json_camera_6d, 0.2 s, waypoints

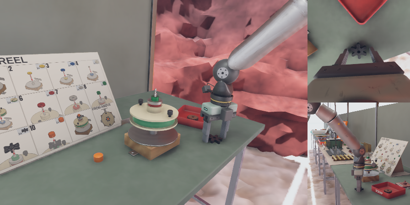R 207 116 680, -6 94 33, 91 -8 40, 65. Camera 333, 6 -94 -32
{"arm": {"position": [0.207, 0.116, 0.680], "rotation": [-0.409, -0.320, 0.855, 0.911, -0.084, 0.405], "gripper": 0.065}}

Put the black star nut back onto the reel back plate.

{"arm": {"position": [0.208, 0.116, 0.680], "rotation": [-0.401, -0.320, 0.858, 0.914, -0.081, 0.397], "gripper": 0.025}}
